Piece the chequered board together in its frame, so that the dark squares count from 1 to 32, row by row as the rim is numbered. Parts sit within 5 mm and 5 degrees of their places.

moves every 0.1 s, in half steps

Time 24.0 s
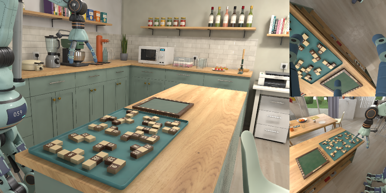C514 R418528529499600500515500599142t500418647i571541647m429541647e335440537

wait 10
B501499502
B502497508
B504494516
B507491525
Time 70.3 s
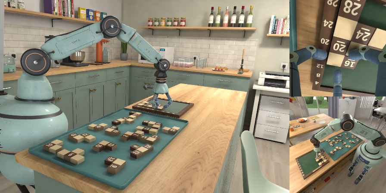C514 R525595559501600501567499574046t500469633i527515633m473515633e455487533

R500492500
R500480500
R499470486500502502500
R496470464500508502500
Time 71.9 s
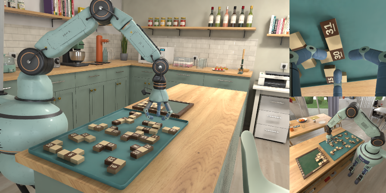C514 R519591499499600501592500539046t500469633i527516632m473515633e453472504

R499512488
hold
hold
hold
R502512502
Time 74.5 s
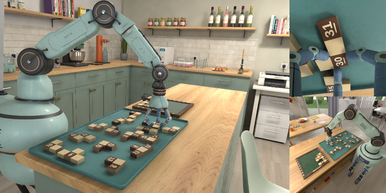C514 R519599497500600500593500538036t500473633i522513633m478513633e456476503

R500482500
R498464504500496500500
R487460519500484500500
R474464543500468500500
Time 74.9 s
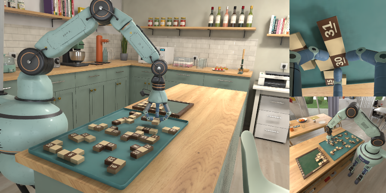C514 R517592500500600501589500546036t500473633i522513633m478513633e453472504

R461470570500446500500
R450476588500430500500
R441482599500422500500
R439486603500418500500
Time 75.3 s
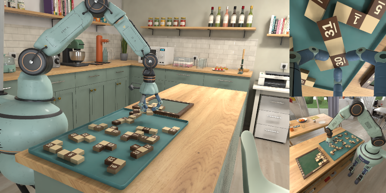C514 R505587519501600500553499584036t500473633i522513633m478513633e444464513

R437492607500416502500
R439496605500418502500
R445502594500428502500
R452506582502436500500
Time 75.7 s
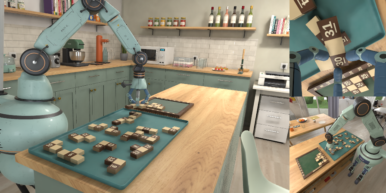C514 R492587541500600500498500600036t500473633i522513633m478513633e436460524

R461510564502448500500
R470512551500460502500t500504499i495496497m505496498
R482514531500474502500
R491514518502486500500
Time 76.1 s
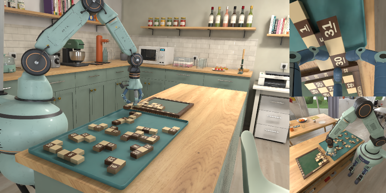C514 R487589550499600500471500596036t500473633i522512633m478512633e434460530

R496508508
hold
hold
hold
B503500500
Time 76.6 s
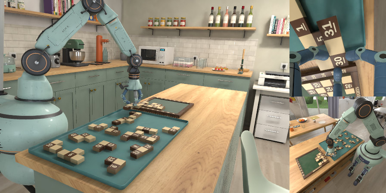C514 R486590551499600501470499595036t500473633i522512633m478512633e434460530

B512500500
B524500499
B537500499
B548500499
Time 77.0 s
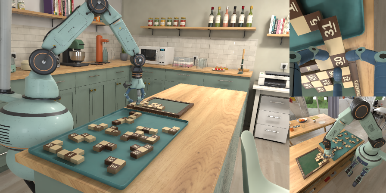C514 R492590561500600501470499596036t500473633i522512633m478512633e438460538

B556500499
B561500498
B562500498
B562500499
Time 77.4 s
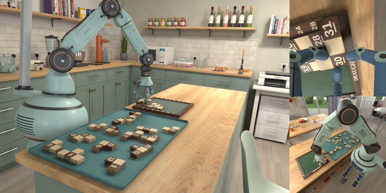C514 R504590585499600501471499596036t500473633i522512633m478512633e450460561

R500500498 B559499499
B554499499
R500500498500498500500m504496497 B546500499
B534500499
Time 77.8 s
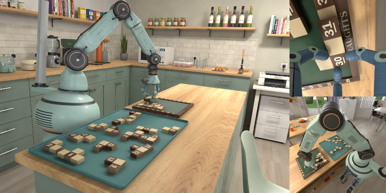C514 R515591605499600500470499595036t500472633i522512633m478512633e462461582

R496496496 B523500499
B510500499
hold
hold
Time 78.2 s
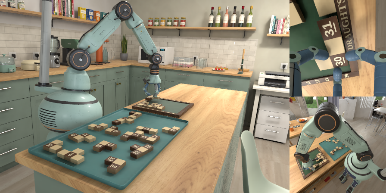C514 R517590608499600501471499596036t500472634i522512633m478512633e465461587

hold
hold
hold
hold
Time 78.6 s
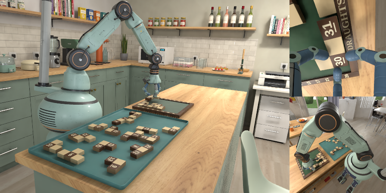C514 R517590607499600501471499596036t500472634i522512633m478512633e464460587

hold
R500502500
R500506500496500500500
R498508498492500500500
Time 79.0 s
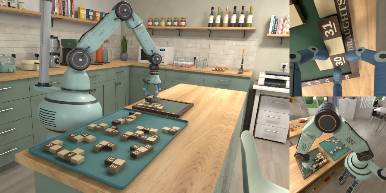C514 R517591607499600499470501596036t500472634i522512633m478512633e465461588

R498508498
R500506500
R500506500t500505497i496497498m504496498
R500506500
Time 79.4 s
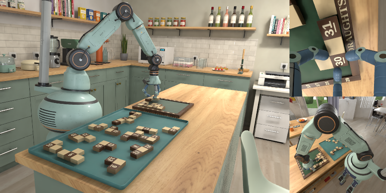C514 R517592607500600497471502596036t500472634i522512633m478512633e465462589

R500506500
R500508500
R500512500
R500512500
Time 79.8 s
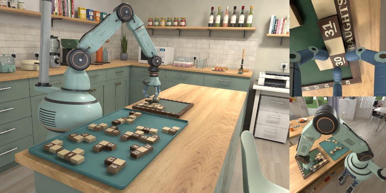C514 R517594607499600497470503596036t500472633i522512633m478512633e466463589

R500508500
R500504500
R498504500
R496504500
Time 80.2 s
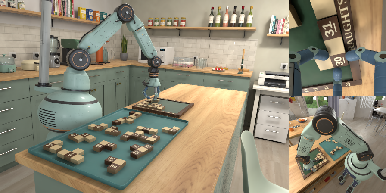C514 R517596607500600497470502596036t500472633i522512633m478512633e467464589

hold
R498502500
hold
hold
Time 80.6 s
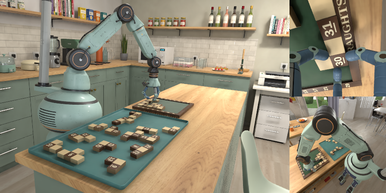C514 R516596607500600497470502596036t500472633i522512633m478512633e467464590

Ri497497498m503497498
Rt500502499i499499499m501499499
Rt500499500i501500500m499500500
Rt500497500i503501500m497501500
Rt500494500i505503500m495503500
Rt500496500i505503500m495503500
Rm497503500
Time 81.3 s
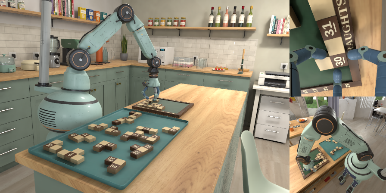C514 R516596607500600497470503596045t500468633i526514633m474514633e467464590

hold
R500498500
R500488500i500501500
R500474498t500501499
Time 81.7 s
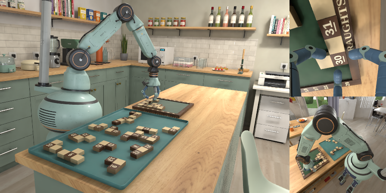C514 R516594607500600497470502596048t500468633i527516633m473516633e466463589

R497470478500502500500
R494476450500508500500
R494482416500512500500
R493484392500516500500
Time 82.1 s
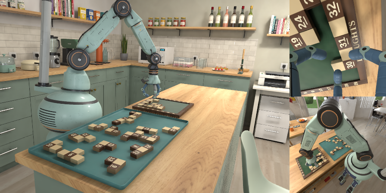C514 R515589593500600498477502597047t500468632i527516633m473516633e464458583

R490488377500518500500
R488492371500520500500
R488494369500520500500
R488496371500520500500
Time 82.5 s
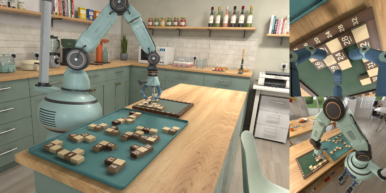C514 R513587566500600499492501600047t500468632i527516633m473516633e462454570

R488498369498520500500
R488498371498520500500
R488500369498520500500
R488502369498520500500
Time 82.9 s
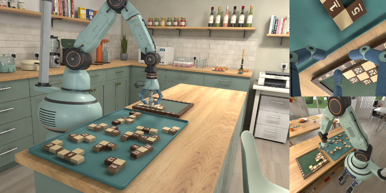C514 R511587537500600500507500600047t500468632i527516633m473516633e463453556

R490504371500520500500
R490506369500520500500
R488508369498520500500
R488508371498520500500
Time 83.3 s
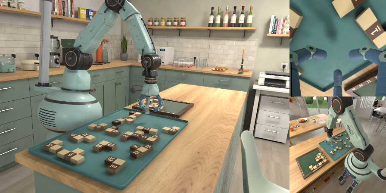C514 R508588509500600501522499598047t500468632i527516633m473516633e465455541

R490508379498518500500
R491510391498516500500
R494512412498514500500
R495514432498510500500
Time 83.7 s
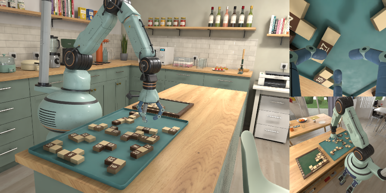C514 R507590489500600501532499595047t500468632i527516633m473516633e465460527

R496514456498506500500
R499512474498504500500
R499508488
hold
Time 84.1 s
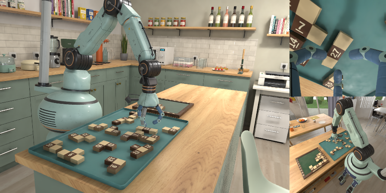C514 R506593482500600500535500594047t500468632i527516633m473516633e466463522

R500500500500500500500
hold
hold
R502510502
R502524504
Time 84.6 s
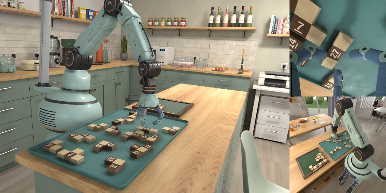C514 R506594483500600500535500594047t500468632i527516633m473516633e467464522

R502526504
R502520502
R500512500
R500508500
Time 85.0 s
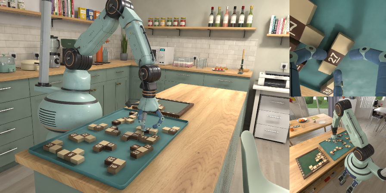C514 R507598483500600500535500594047t500468632i527516633m473516633e469466521

hold
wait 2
Rt500504500i496497500m505497500
hold
Ri496497500
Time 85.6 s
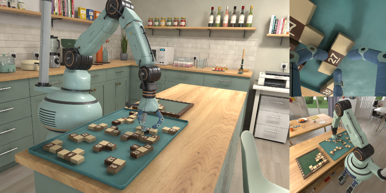C514 R507598483500600500535500594041t500471632i525514633m476514633e469466521

Rt500506500i495498500m505497500
Rt500501500i500500499
Ri501500499m505496499
R500502500t500503498i497497498m502497497
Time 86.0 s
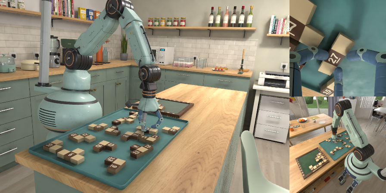C514 R507598483500600500535500594038t500471633i523514632m479514634e469466521

Rt500505498i494496498m503496497
Ri495496498
hold
Ri499496499
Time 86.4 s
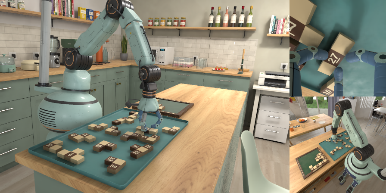C514 R507598483500600500535500594035t500471633i520514632m481513632e469466521

Ri500496499m501496498
hold
R500494500
R500478500t500505497m500495499
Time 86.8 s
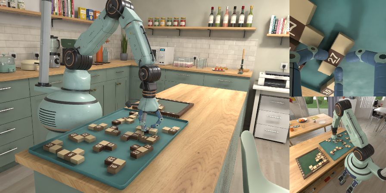C514 R507598483500600500535500594035t500471634i520513632m481513632e469466521

R500466508500498500500
R500466532500488500500
R503472560500476500500t500506497i501496500m499496500
R506476588500464500500
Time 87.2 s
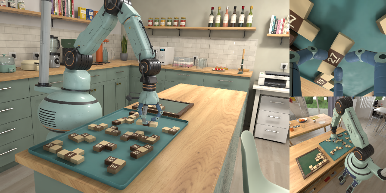C514 R507591490500600500527500596035t500471633i520513632m481513632e466461527

R505482608500456502500
R505486614500452502500
R506488616500450500500
R504492618502450500500
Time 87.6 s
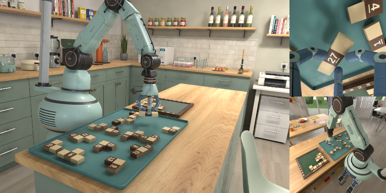C514 R508588514500600499491501600035t500471633i520513632m481513632e464455542

R504494620502452500500
R506494618500452500500
R506496618500450500500
R506498620502450500500
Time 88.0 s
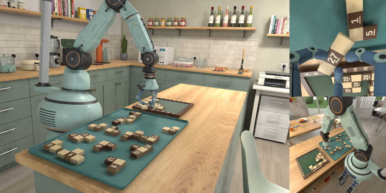C514 R509586540500600498456502590035t500471633i520513632m481513632e461452556

R504500620502450500500
R506502620502450500500
R507506614502452500500
R505508604502458500500
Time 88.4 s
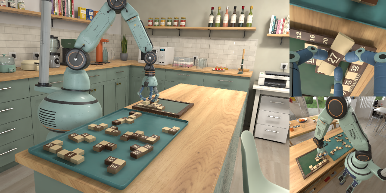C514 R509587563501600499429501570035t500471633i520513632m481513632e460452569

R504508588502464500500
R505510572502470500500
R503512554502478500500
R502512532500488500500
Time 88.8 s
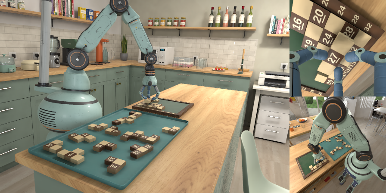C514 R510589582501600499412501548035t500471633i520513632m481513632e461454576

R501510516500494498500
R502506506
R500502500502500500500
hold
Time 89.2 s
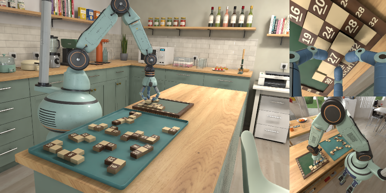C514 R510591584501600499411501546035t500471633i520513632m481513632e462455577

R500500500
hold
R498504502
R498506500498498500500
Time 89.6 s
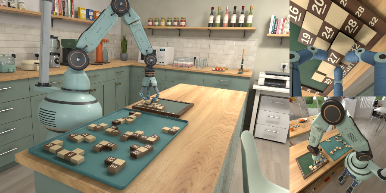C514 R510591584501600500411501546035t500471633i520513632m481513632e462455578

R500506500
R500504500
R500504500
R500506500
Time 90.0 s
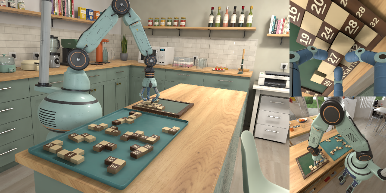C514 R510592584501600499411502545035t500471633i520513632m481513632e463456578

R500510500
R500510500
R500508500
R500506500
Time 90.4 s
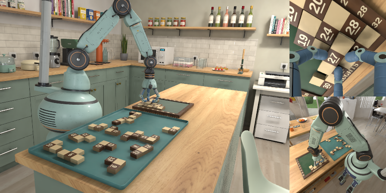C514 R510594584501600499411502545035t500471633i520513632m481513632e464457578

R500506498
hold
R500502500
hold
hold
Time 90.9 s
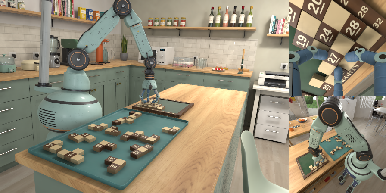C514 R510595584501600499411502545035t500471633i520513632m481513632e465457579

Ri501497499m499497500
Rt500502499i500499500m500499500
Rt500499500i501500500m499500500
Rt500497500i502501500m498501500
